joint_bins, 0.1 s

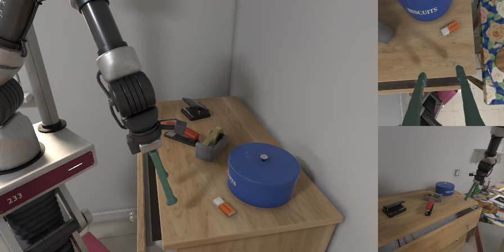R joints -46 29 -30 125 52 28 98, 452 199 1012, 12 19 -98, 83 -56 0, 79. Torso joints 287. Camera 799 -139 1452, -55 68 -49, 78 63 0

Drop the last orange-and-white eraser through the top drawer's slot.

135 133 132 114 127 137 120 211 128
